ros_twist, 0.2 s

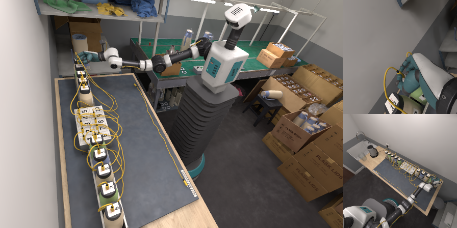R 755 -510 228, 91 24 -33, 25 -97 -2, 0, tips 16 36 106, 18 58 108, 6 45 63, -10 43 56, -22 42 51. Base. Camera 975 581 870, -54 -49 -68, -79 58 21

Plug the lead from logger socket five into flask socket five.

twist: {linear: {x: 0.001, y: 0.000, z: -0.018}, angular: {x: 0.00, y: 0.00, z: 0.00}}
gripper: {position: 0.000}
thumb: {thumb_x: 0.000, thumb_y: 0.000, thumb_z: 0.000}
index: {index_x: 0.000, index_y: 0.000, index_z: 0.000}
middle: {middle_x: 0.000, middle_y: 0.000, middle_z: 0.000}
ring: {ring_x: 0.000, ring_y: 0.000, ring_z: 0.000}
little: {little_x: 0.000, little_y: 0.000, little_z: 0.000}
cmd_vel: {linear: {x: 0.000, y: 0.000}, angular: {z: 0.00}}
